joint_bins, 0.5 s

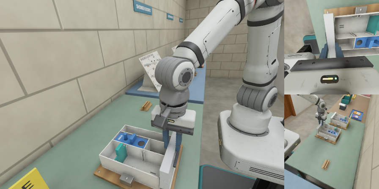R joints -54 15 110 0 55 -37, 339 375 114, 0 0 -100, 100 1 0, 23. Torso joints 424. Camera 276 670 424, 41 -81 -42, -90 -42 -8

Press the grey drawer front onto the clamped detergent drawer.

129 131 131 130 121 126 35 128
